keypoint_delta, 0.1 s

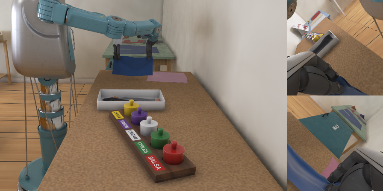R 41 321 1666, 0 100 0, -5 0 100, 0, tips 15 34 123, 21 48 125, 4 49 124. L -152 321 1650, 0 100 0, -8 0 100, 0, tips 16 -45 125, 21 -59 125, 4 -56 127. Base. Camera 458, 1 32 95, 100 -3 0

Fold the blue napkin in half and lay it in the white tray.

R500500498500499500500499500t504524491i498482491m500495497 L500500497500499506500499497t503471487i499517493m501513494 B491459499
